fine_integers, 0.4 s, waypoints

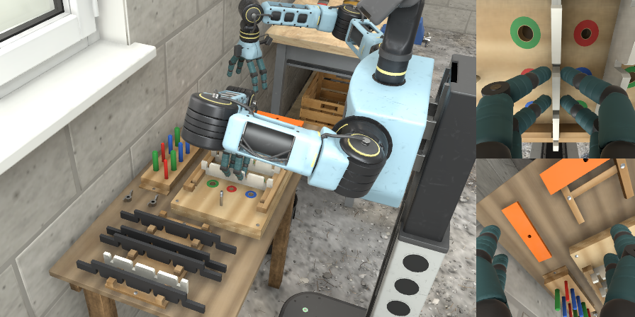R 484 -341 140, 0 0 -100, -87 50 0, 112, tips 19 -66 131, 19 66 131, -19 66 131, -19 -66 131. L 385 -6 36, -1 0 -100, -1 -100 0, 9, tips 18 12 130, 19 -12 130, -19 -12 131, -19 13 131. Base. Camera 38 969 836, 27 -76 -59, -93 -36 4
48358,-34142,14025,15689,-27208,-44,11170,1858,-6590,13113,1857,6575,13119,-1857,6574,13120,-1857,-6575,13119,38453,-563,3556,31402,-105,-99,858,1847,1238,13023,1857,-1240,13038,-1857,-1241,13087,-1857,1309,13062,0,0,0

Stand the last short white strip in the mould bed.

48354,-34143,14023,15688,-27207,-41,11170,1858,-6583,13116,1857,6567,13123,-1857,6567,13123,-1857,-6567,13123,38589,422,6419,31381,-120,-118,1128,1847,1377,13023,1857,-1343,13039,-1857,-1477,13088,-1857,1359,13060,-5,4,-1
